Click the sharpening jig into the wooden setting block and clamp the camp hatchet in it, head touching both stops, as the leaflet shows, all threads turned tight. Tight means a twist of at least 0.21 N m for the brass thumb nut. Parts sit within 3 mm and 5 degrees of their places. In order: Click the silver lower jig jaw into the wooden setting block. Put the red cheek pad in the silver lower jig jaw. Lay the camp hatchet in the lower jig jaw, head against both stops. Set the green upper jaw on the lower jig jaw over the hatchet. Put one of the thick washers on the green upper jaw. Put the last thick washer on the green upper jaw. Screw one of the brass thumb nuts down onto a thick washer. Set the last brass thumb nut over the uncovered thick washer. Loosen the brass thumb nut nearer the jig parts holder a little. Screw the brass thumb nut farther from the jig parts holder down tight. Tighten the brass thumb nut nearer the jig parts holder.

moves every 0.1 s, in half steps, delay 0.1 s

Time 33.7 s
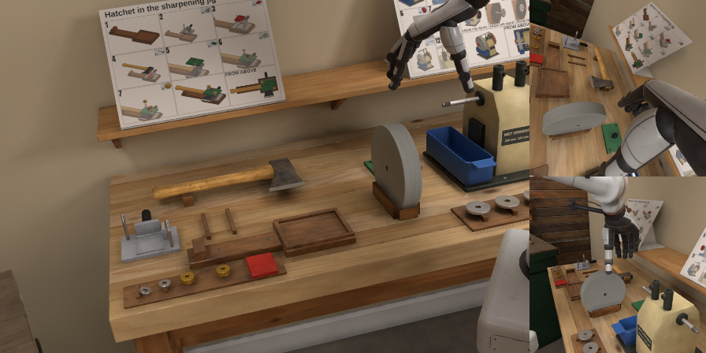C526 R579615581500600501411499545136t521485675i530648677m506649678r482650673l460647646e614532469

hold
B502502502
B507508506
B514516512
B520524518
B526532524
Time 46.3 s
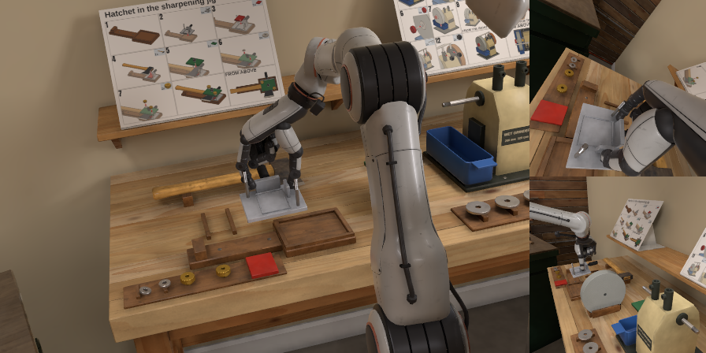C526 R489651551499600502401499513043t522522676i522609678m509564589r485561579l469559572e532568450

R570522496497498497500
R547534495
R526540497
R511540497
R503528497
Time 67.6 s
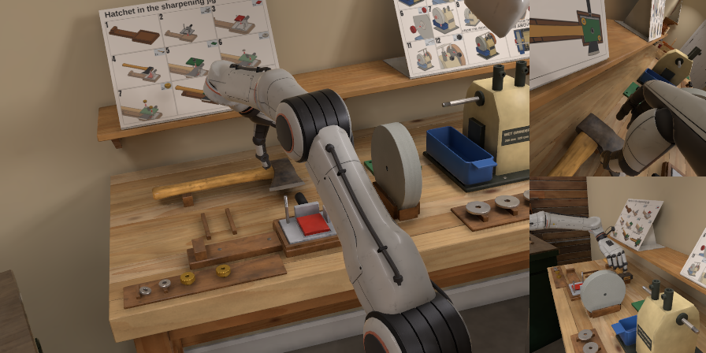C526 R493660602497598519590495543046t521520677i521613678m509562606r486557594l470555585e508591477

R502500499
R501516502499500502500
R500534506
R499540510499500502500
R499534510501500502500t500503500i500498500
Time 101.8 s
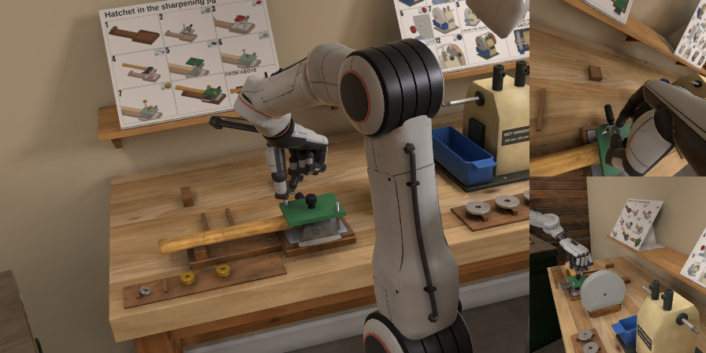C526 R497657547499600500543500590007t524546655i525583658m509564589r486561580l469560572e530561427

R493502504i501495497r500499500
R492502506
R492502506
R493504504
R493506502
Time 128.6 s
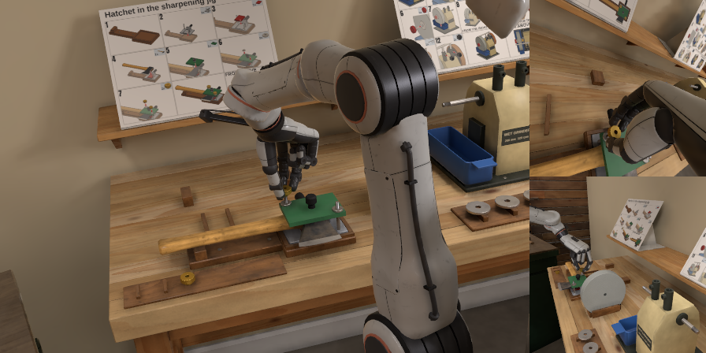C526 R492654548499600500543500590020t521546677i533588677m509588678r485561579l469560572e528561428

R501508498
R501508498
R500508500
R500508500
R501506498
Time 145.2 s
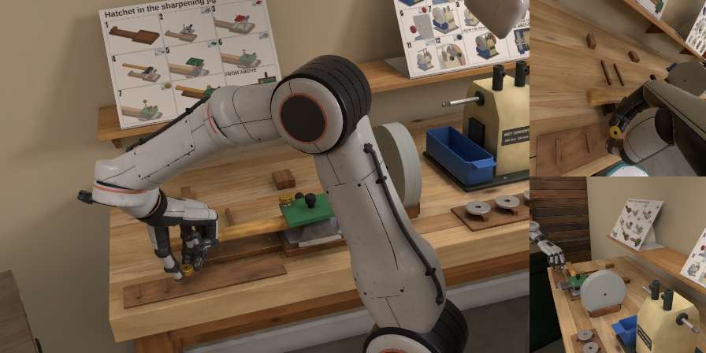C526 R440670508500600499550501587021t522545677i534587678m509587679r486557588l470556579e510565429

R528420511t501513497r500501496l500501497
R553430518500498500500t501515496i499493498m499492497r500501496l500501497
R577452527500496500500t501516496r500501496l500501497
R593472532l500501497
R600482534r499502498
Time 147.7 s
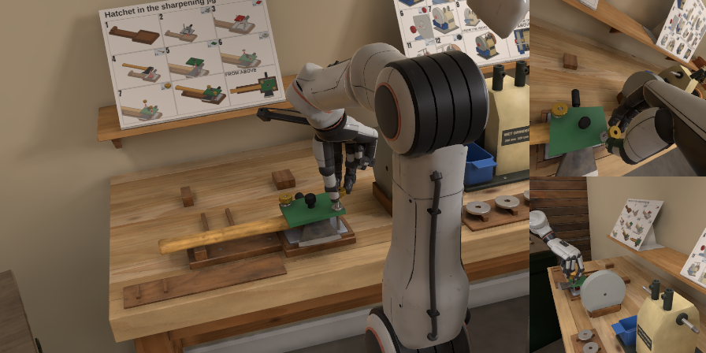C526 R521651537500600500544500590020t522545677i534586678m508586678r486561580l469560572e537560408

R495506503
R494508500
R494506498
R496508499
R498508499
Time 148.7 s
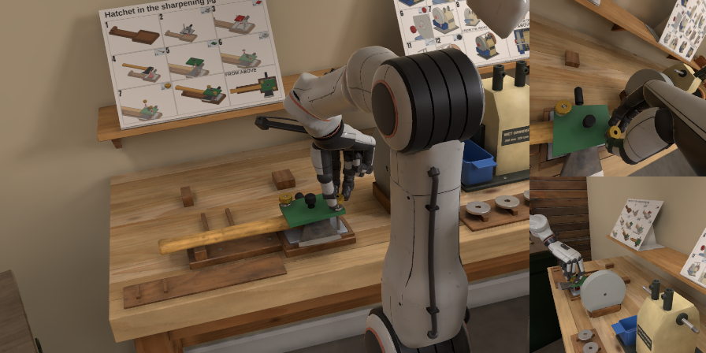C526 R520656537500600500544500590020t522545677i534587678m508586678r486561580l469560572e536560411

R501508498
hold
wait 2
R499498498t501507498i499496498m500496498
R498492499t500499500i500499500m500499500
R498476501i500501500m500501500
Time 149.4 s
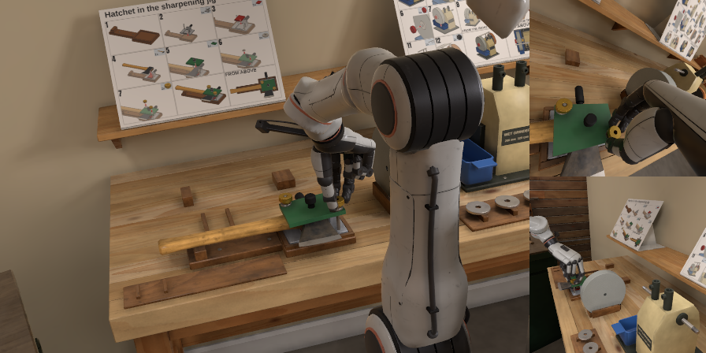C526 R520657537500600500544500590021t522545677i533587678m508587679r486561580l469560572e536560411

R490458505t500499500i500501500m500501500
R465460521t500498500i500502500m500502500
R440478540t500495500i500506500m500506500r500499502l500499502
R426494553t500491500i500510500m500510499r500500505l501497507
R421500554t500493500r500498505l500498505
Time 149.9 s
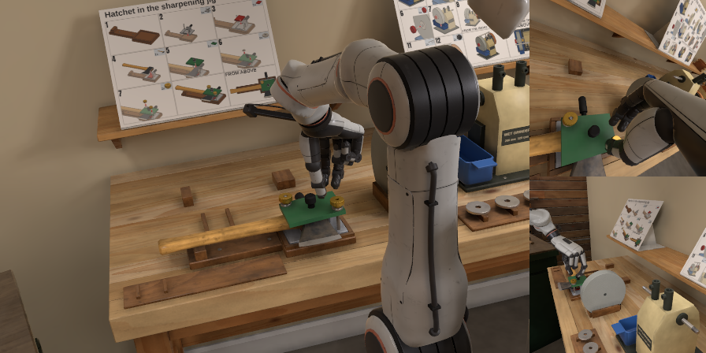C526 R513650542500600500544500590028t521542677i533590679m508590679r486561580l469559573e535560415

R419500555i500504500r500497509l501498507
R422504552m501501500l500500504
R435518543502500501500r500499507l501500502
R450532533r500500503l501500502
R474538517r500500502
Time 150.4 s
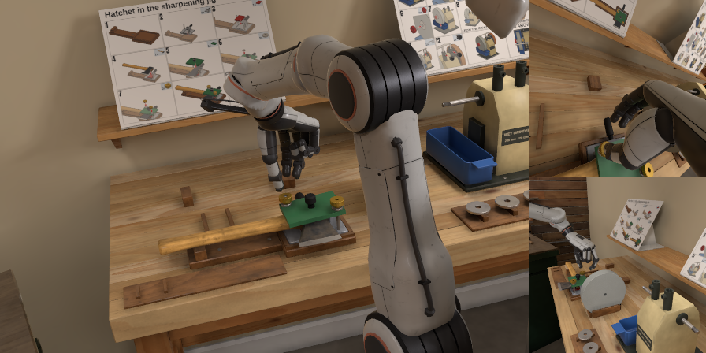C526 R492651556501600499544500590042t521535677i533598678m509598678r486557592l469557581e526563434

R494536505
R511520497l500499502
R521506492
R519498479
R515496465
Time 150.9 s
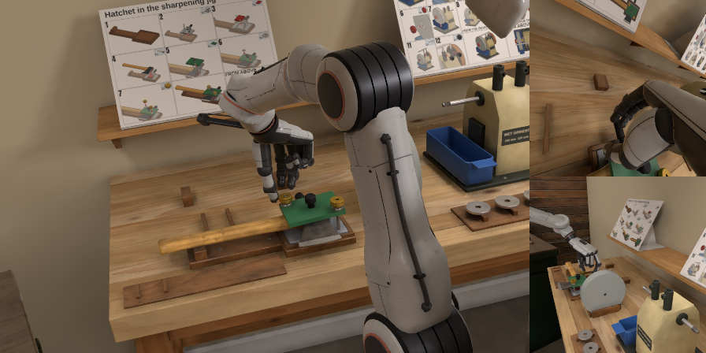C526 R491659558500600500544500590042t522535677i533598678m509598678r486557594l469556584e524564438

R523498465t496499500l501500500
R537498475t493499500
R545500495t491502499
R547500518t491506498
R541500544t494511498
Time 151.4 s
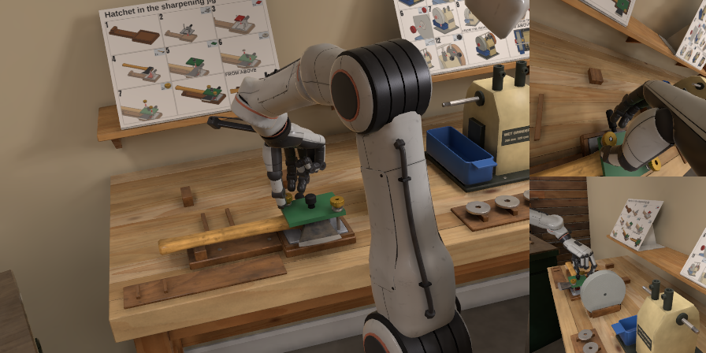C526 R497659552500600500544500590051t523526678i533598678m509598678r486557594l470555584e528562431

R525498562t500512498
R481498557t503508499
R439498536t504501501
R440498492t504497501
R464500454
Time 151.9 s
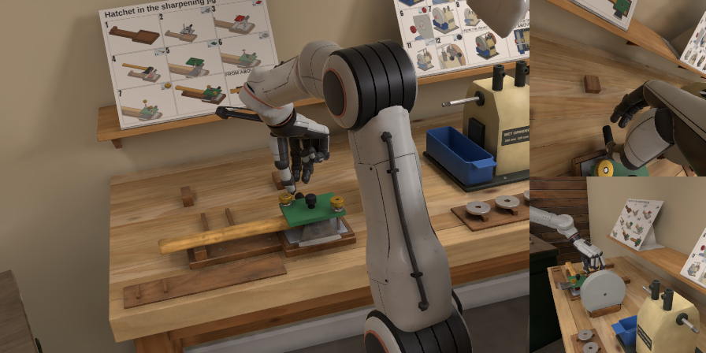C526 R497658565500600499544501590039t519538676i533598678m509598678r486557594l470555584e524565441

R489498440
R503498449
R522500461t495494501
R537500474t492495501
R547500495t490499500
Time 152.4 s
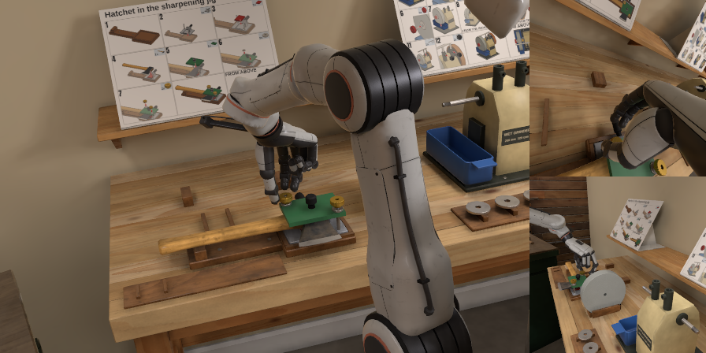C526 R493658554500600501544499590043t528534677i533598678m509598678r486557594l470555584e526563433

R545500511t492505499
R530500498t496509499
R507498475t500510499
R471496472t502504499
R444498483t504501500
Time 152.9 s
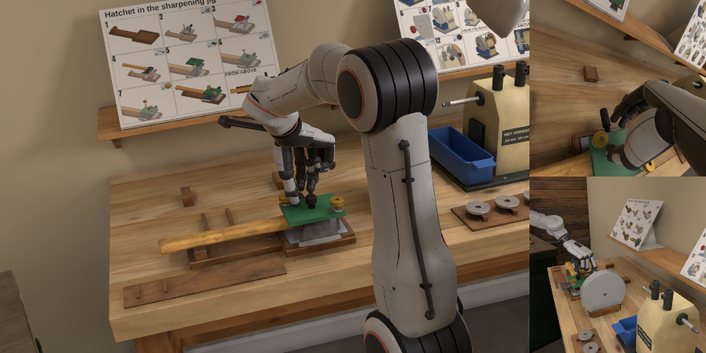C526 R501659551500600500544500590042t517535677i533598678m509598678r486557594l470555584e529562429

R456500495t504499500
hold
R499500498
hold
hold
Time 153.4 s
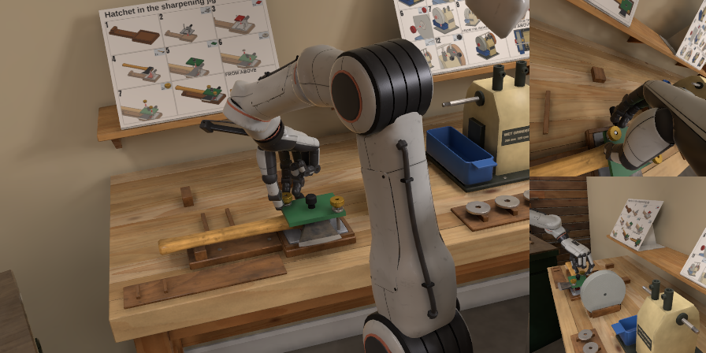C526 R493659549500600500544500590042t521535676i533598678m509598678r486557594l470555584e527562430

hold
R509500513500498500500
R513498525
R503498524
R490498518
R488500528t501507499
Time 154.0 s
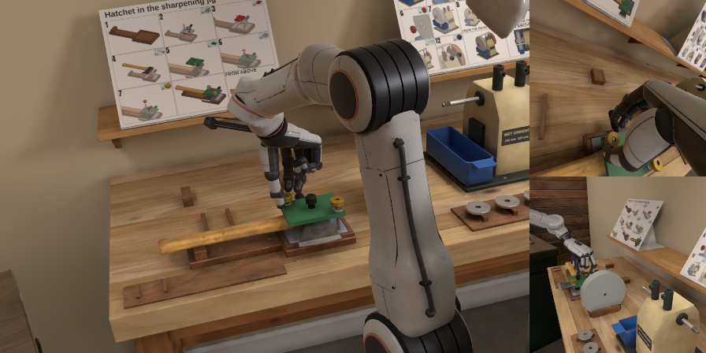C526 R494658552500600500543500590048t520529677i533598678m509598678r486557594l470555584e527562432

R489500536t502509499
R486500527t501511499
R484496510t499511499
R487476500
R500456494t499498500
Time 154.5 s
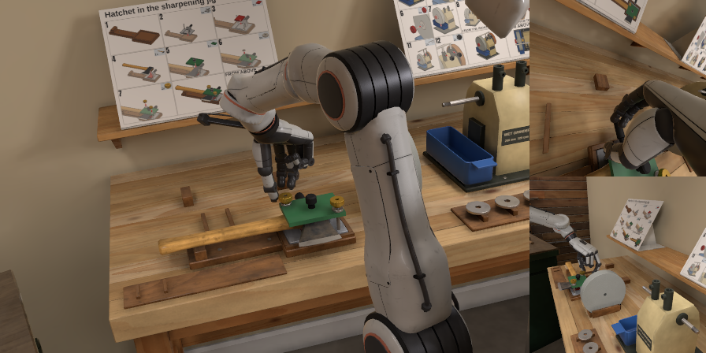C526 R490659559501600499543500590039t522538676i533598678m509598678r486557594l470555584e524564438

R530456478
R558466461t500496500
R574480449
R579490444
R584496444
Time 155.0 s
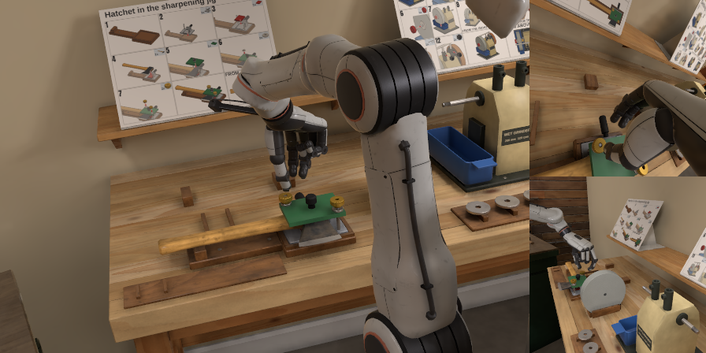C526 R500650552500600501543499590042t521535676i533598678m509598678r486557594l470555584e530561427

R581498445
R568512454498500499500
R553528464
R529538481
R508536494
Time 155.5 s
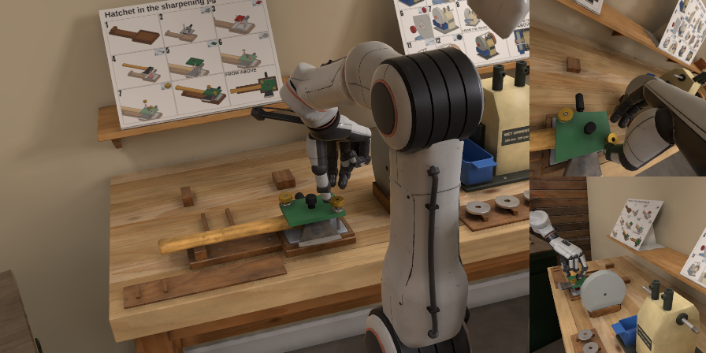C526 R519652538499600500543500590042t521535676i533598678m509598678r486557594l470555584e536560410

R501524498
hold
R498500499
hold
hold
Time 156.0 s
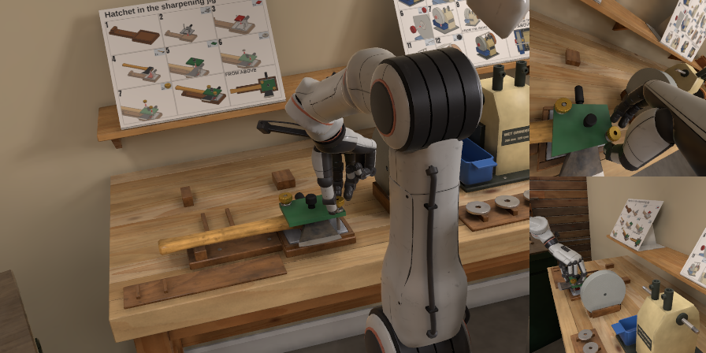C526 R520658538500600500543500590042t521535676i533598678m509598678r486557594l470555584e536560411

hold
R500498500
R501498502
R503500509
R504500516
R494500525
R485498535
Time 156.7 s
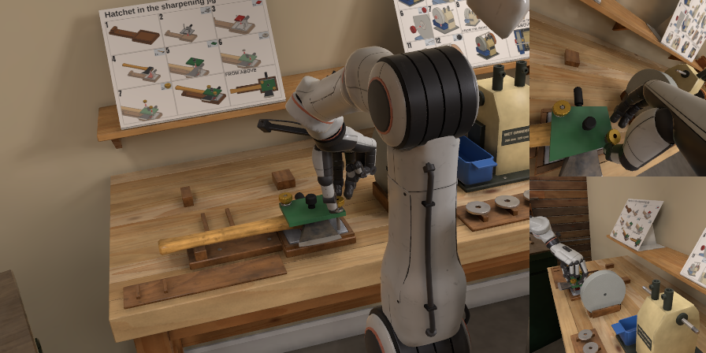C526 R521658540500600500543500590043t521533676i533598678m509598678r486557594l470555584e536560413

R495500544t501506500
R513498546502500501500t501509499
R535498531t498511499
R545498511t495510499
R543500483t492507499
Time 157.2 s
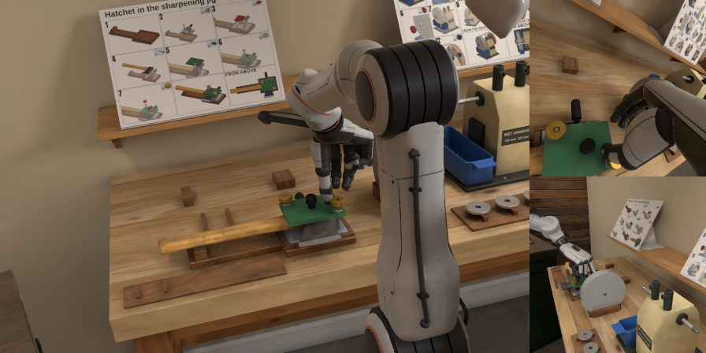C526 R522658550500600499544501590044t528533677i533598678m509598678r486557594l470555584e533561422

R532500464t492501499
R508500452t495496500
R485500452t497493501
R464500466t500490502
R454500486t503489502
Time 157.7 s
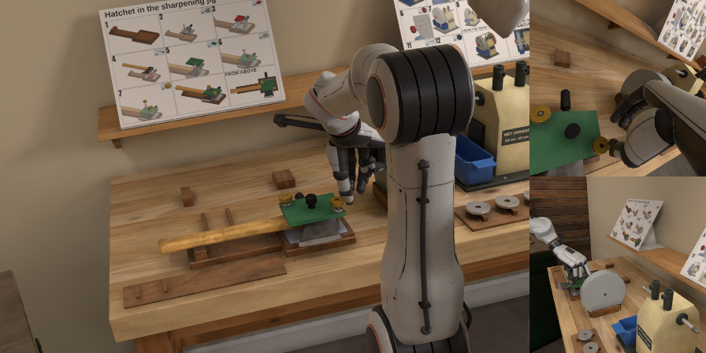C526 R527657542500600501543500590033t516544675i533598678m509598678r486557594l470555584e535560414

R457500512t507492502
R467500534t510498501
R489500545t509503500
R513500546t507508499
R535498531t502510499
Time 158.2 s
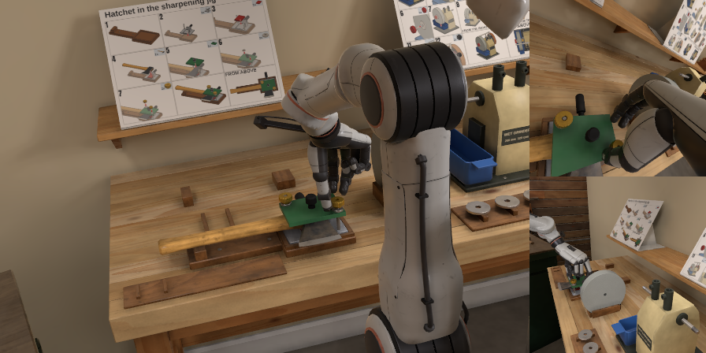C526 R519658546500600500543500590051t523526678i533598678m509598678r486557594l470555584e534560419

R545498511t498510499
R542498485t494507499
R532500464t491502499
R509502450t491497500
R486502450t493492501
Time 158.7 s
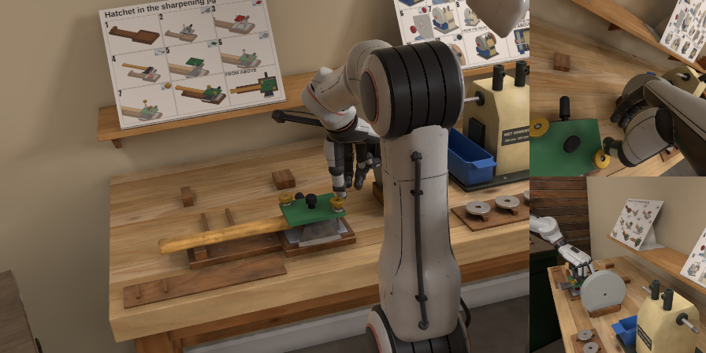C526 R528657547499600500543500590033t526544675i533598678m509598678r486557594l470555584e535560419

R465502464t497487502
R453502484t501486503
R455500512t506489503
R467500534t509496502
R491500545t507502500
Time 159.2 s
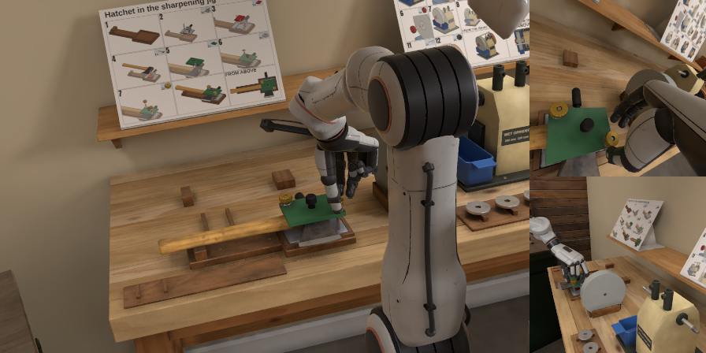C526 R521658541500600501543499590048t516529677i533598678m509598678r486557594l470555584e535560414

R513500546t506507499
R533498529t502509499
R545498509t498511499
R542498485t493508499
R532500464t489504499
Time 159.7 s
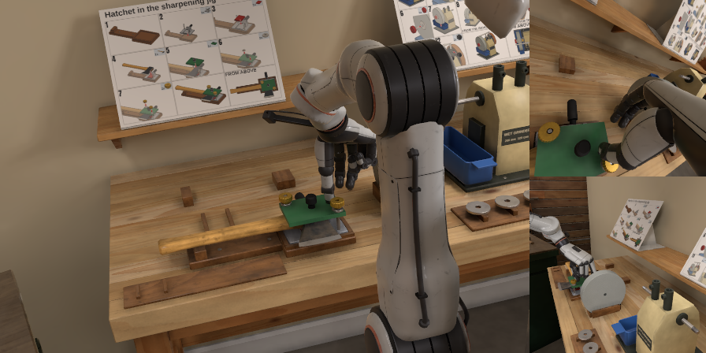C526 R524658550500600500544500590043t532534677i533598678m509598678r486557594l470555584e534561422

R509502450t489497500
R486504450t492492501
R465502464t496488502
R455502484t501486502
R457500512t506490502
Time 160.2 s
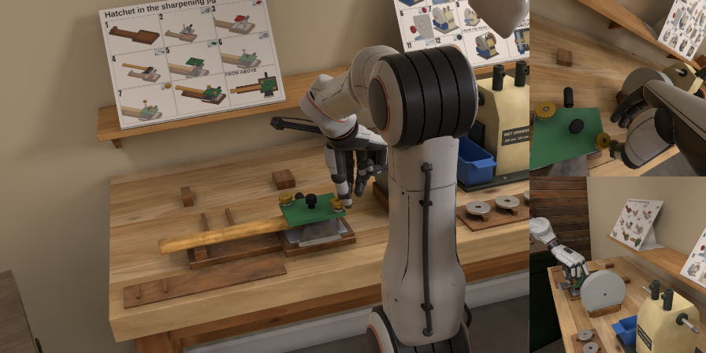C526 R526658541500600501543500590036t513540675i533598678m509598678r486557594l470555584e536560413

R467500534t509496501
R491500545t508502501
R514498544t507507500
R535498531t503510499
R545500511t498512499
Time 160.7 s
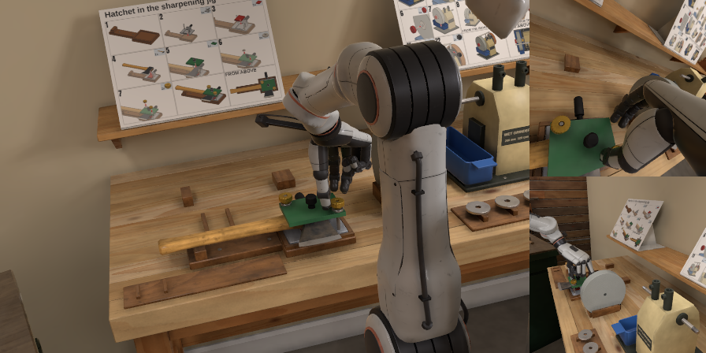C526 R520658548500600500543500590053t526524678i533598678m509598678r486557594l470555584e533560421

R542500485t494510499
R532500464t490506499
R509500450t489499500
R486502450t491493501
R465502462t495488502
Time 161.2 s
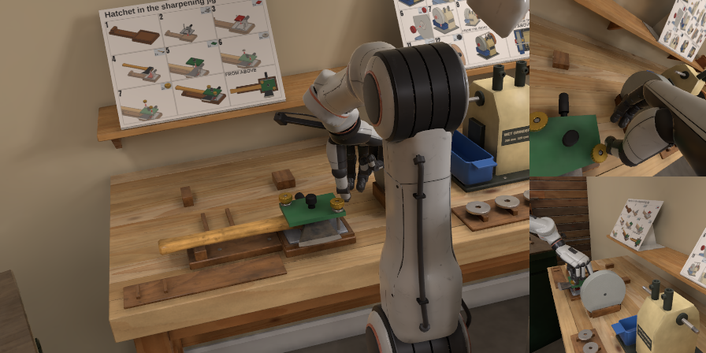C526 R528658545499600500544500590029t522547674i533598678m509598678r486557594l470555584e535560416

R455502484t500485503
R455502512t506487502
R466500531t509494501
R481500536t510501500
R493500529t508506500
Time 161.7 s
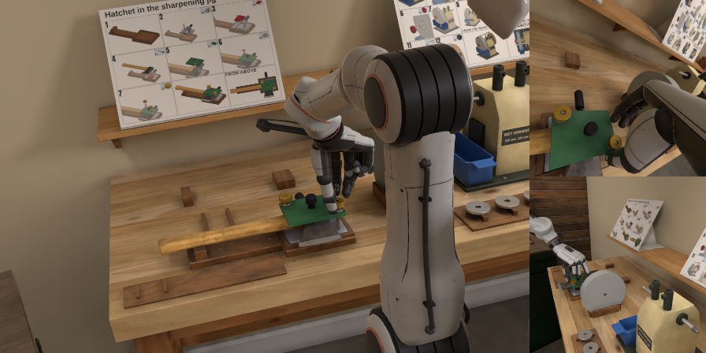C526 R519658543500600500543500590051t516526677i533598678m509598678r486557594l470555584e535560417

R489498507t504508500
R482498482t501507500
R499498456t499504500
R523500444t498502500
R522498461
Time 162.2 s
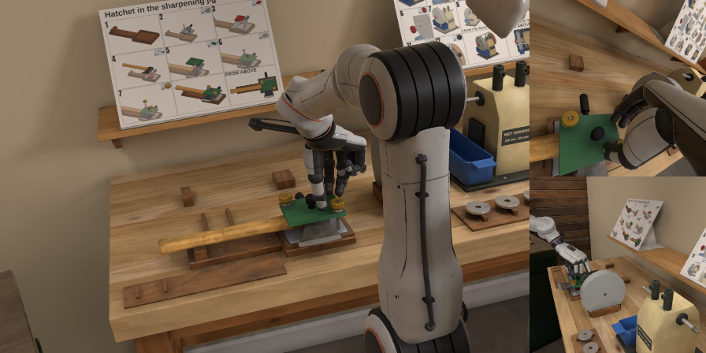C526 R517658542500600500543500590042t524535677i533598678m509598678r486557594l470555584e535560417

R508498486t498500500
hold
hold
R527500506
R549502510498502499500
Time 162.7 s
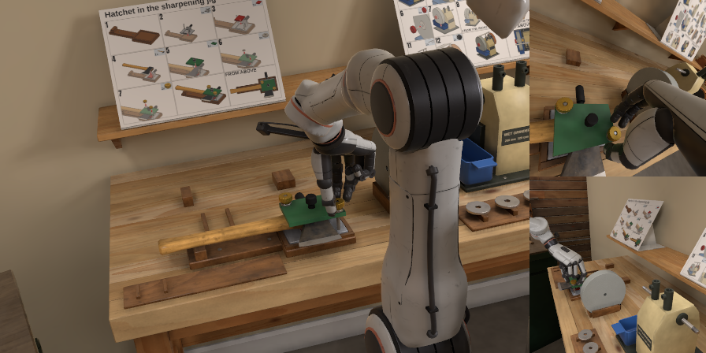C526 R520658538500600500543500590042t521535677i533598678m509598678r486557594l470555584e536560411

R528502512
R488500513
R466498515t501501499
R461498520t504503499
R471498533t507506499
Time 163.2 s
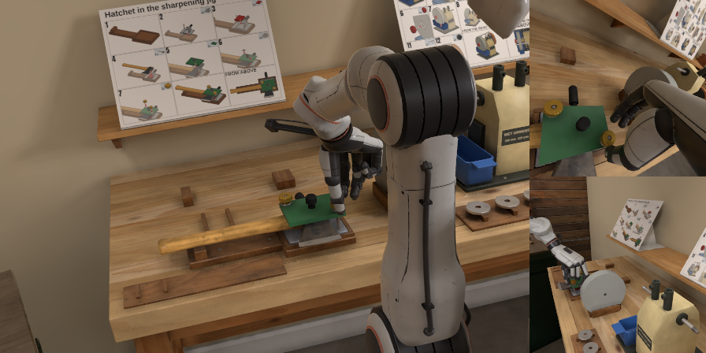C526 R523659541500600499544501590047t516530677i533598678m509598678r486557594l470555584e535560415

R482500539t507510499
R481498521t505512499
R478498489t501512498
R498498458t499504500
R521498444t497498500
